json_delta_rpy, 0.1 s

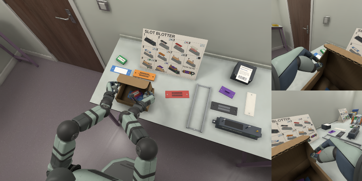R 648 -71 168, 74 35 -58, 43 -90 0, 0, tips 15 34 104, 14 45 106, 5 37 54, -9 35 48. L 652 133 165, 72 -39 -57, -47 -88 1, 0, tips 14 -34 104, 14 -46 106, 5 -38 53, -8 -35 47. Base. Camera 243 -245 1184, 35 23 -91, 33 -94 -11

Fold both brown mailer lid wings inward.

{"right": {"position": {"x": -0.9, "y": -0.1, "z": -0.7}, "thumb": {"thumb_x": -0.7, "thumb_y": -1.3, "thumb_z": 0.7}, "middle": {"middle_x": 0.0, "middle_y": 1.0, "middle_z": -0.8}, "ring": {"ring_x": 0.0, "ring_y": 0.9, "ring_z": -0.8}}}
